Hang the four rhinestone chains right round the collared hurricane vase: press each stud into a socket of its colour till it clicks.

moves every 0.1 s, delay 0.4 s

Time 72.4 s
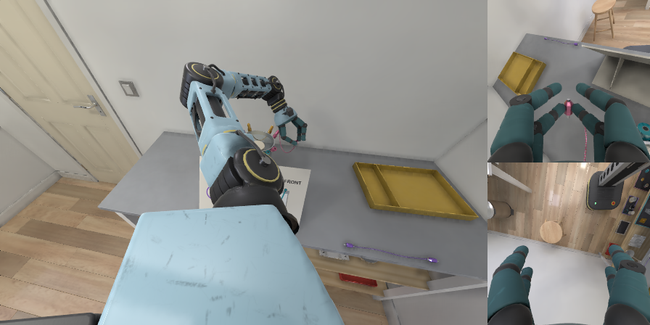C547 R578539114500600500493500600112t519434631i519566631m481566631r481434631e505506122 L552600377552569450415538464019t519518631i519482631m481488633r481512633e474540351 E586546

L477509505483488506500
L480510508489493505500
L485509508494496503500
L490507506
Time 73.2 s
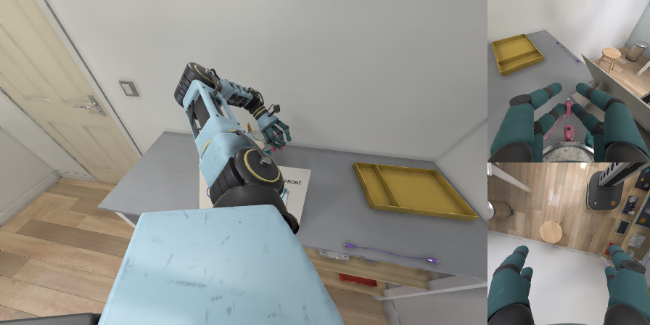C547 R578539114500600500493500600112t519434631i519566631m481566631r481434631e505506121 L539604379561554442431501428019t519518631i519482631m481488633r481512633e472541351 E586546

hold
hold
hold
hold
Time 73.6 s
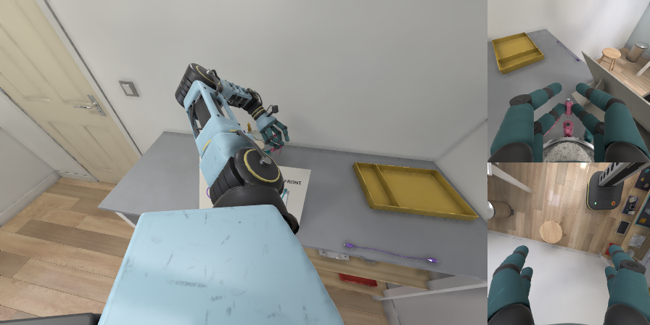C547 R578539114500600500493500600112t519434631i519566631m481566631r481434631e505506121 L538605380561554442431500427019t519518631i519482631m481488633r481512633e473541351 E586546

hold
hold
L498502501
L496505503
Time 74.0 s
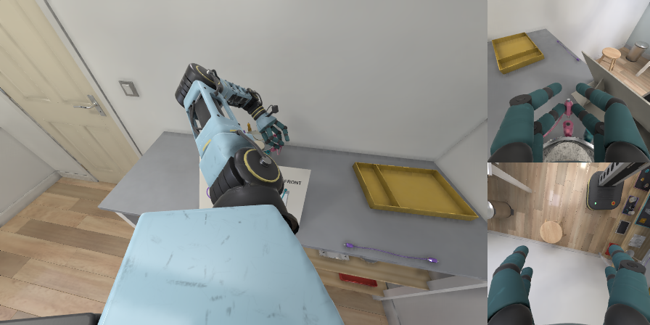C547 R578539114500600500493500600112t519434631i519566631m481566631r481434631e505506121 L538605380561554442431500428019t519518631i519482631m481488633r481512633e473541351 E586546

L495508504
L494510505
L495510505
L495508504
hold
L498502500
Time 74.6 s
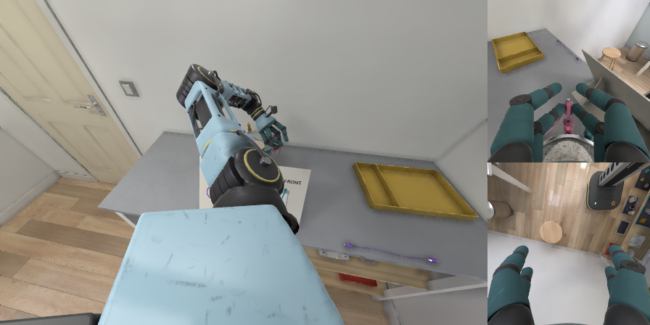C547 R578539114500600500493500600112t519434631i519566631m481566631r481434631e505506122 L537606380561554442431500428019t519518631i519482631m481488633r481512633e474542351 E586546

hold
hold
hold
Lm500502499r500498499
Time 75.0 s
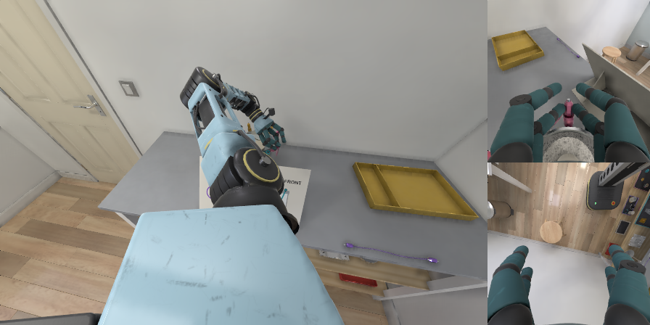C547 R578539114500600500493500600112t519434631i519566631m481566631r481434631e505506121 L536609382561554442431500428019t519518631i519482631m481488633r481512633e475544352 E586546

Lm500499500r500499500
Lt500502500i500498500m500498500r500502500
Lt500505500i500495500m500497500r500504500
Lt500502500i500498500m500497499
Lt500499500m500497499r500503499
Lt500498500m500494499r500506499
Lt500499500m500496499r500504498
Lm500498499
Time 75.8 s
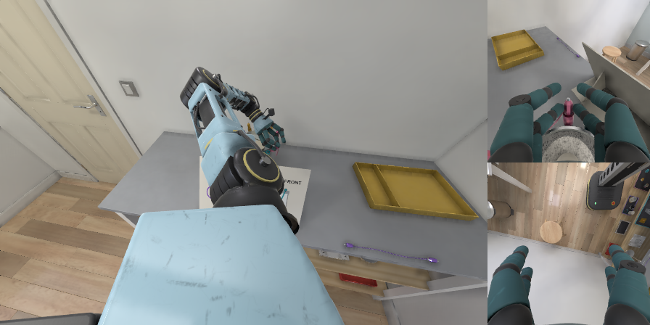C547 R578539114500600500493500600112t519434631i519566631m481566631r481434631e505506121 L536610382561554442431500428023t519520631i519481631m481485633r481515633e475544352 E586546

L500499499r500500499
L501497498
L504494496e495500498
L506491493
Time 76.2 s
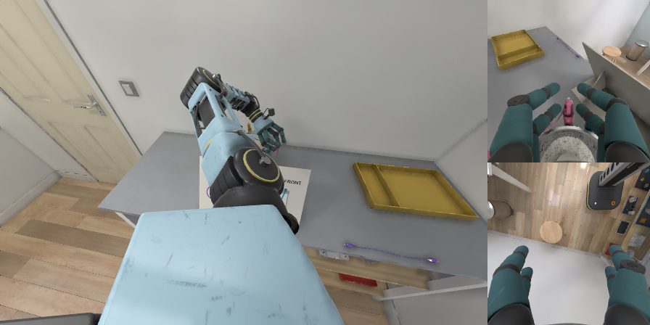C547 R578539114500600500493500600112t519434631i519566631m481566631r481434631e505506121 L536610382561554442431500428024t519519631i519480631m481480632r481520632e475544352 E586546

L508489491
L507489492
hold
hold
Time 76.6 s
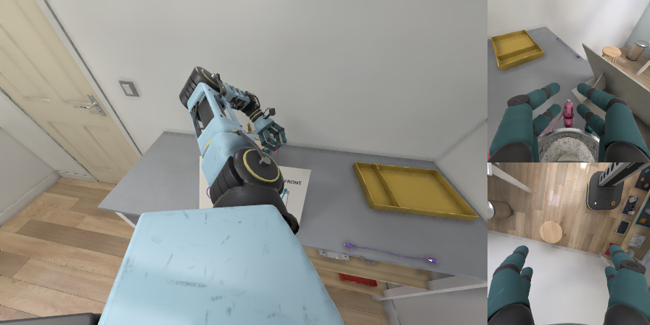C547 R578539114500600500493500600112t519434631i519566631m481566631r481434631e505506121 L537609381561554442431500428024t519519631i519480631m481480631r481520631e475544352 E586546

hold
hold
Lm500508500r500492500
Lm500511499r500489499
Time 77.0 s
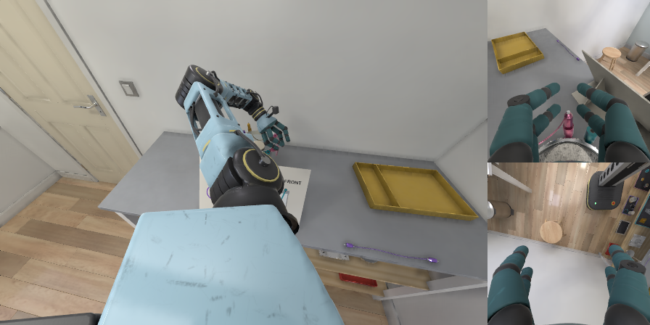C547 R578539114500600500493500600112t519434631i519566631m481566631r481434631e505506122 L539606379561554442431500428024t519519631i519480631m481480631r481520631e473542351 E586546

Lm500512498r500489498
Lm500510498r500490498
hold
hold
hold
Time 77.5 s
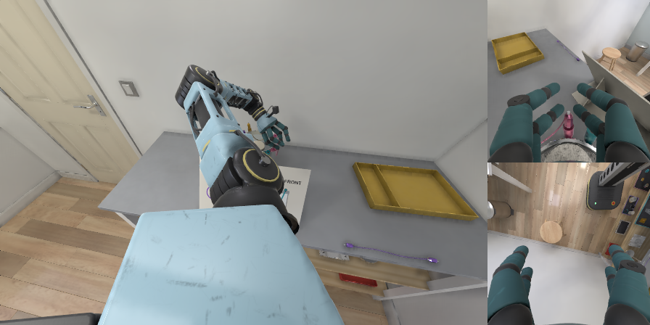C547 R578539114500600500493500600112t519434631i519566631m481566631r481434631e505506121 L539606379561554442431500428024t519519631i519480631m481487631r481513631e473542351 E586546

hold
hold
L498502500
L497504502
L496506503
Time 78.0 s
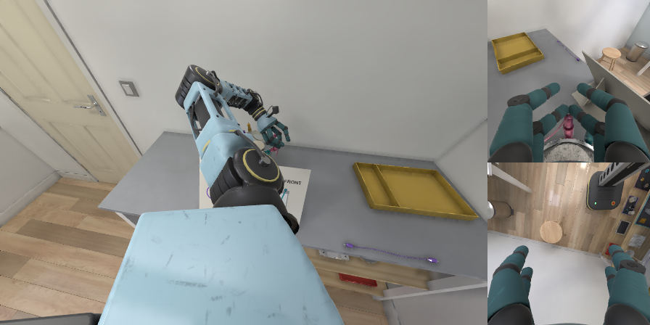C547 R578539114500600500493500600112t519434631i519566631m481566631r481434631e505506121 L539606379561554442431500428024t519519631i519480631m481493630r481507630e473542351 E586546

L496507503
L496507503m500504498r500495498
L495508504m500507497r500493497
Lm500509496r500491496
Lm500511495r500490495
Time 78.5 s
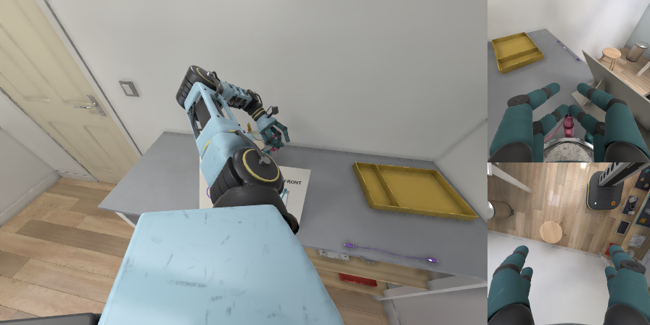C547 R578539114500600500493500600112t519434631i519566631m481566631r481434631e505506122 L538606380561554442431500427024t519519631i519480631m481493630r481507630e473543352 E586546

Lm500513494r500489495
Lm500515493r500487494
hold
hold
